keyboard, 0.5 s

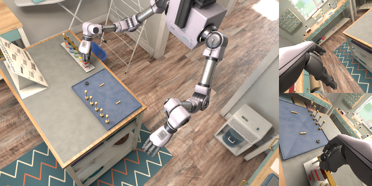R -282 1160 1102, -1 100 2, -25 1 -97, 35, tips 15 22 124, 23 72 125, 5 72 125, -11 40 66, -27 38 59. L 165 1000 394, 0 100 0, 81 0 59, 96, tips 15 12 123, 26 -105 124, 5 -106 125, -16 -106 122, -40 -102 103. Base. Camera 1292, 7 82 57, 100 -9 0

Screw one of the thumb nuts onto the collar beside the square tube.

R> a1 r1 q43 x10 thumb 0 5 0 index 0 -4 0 middle 0 -6 0
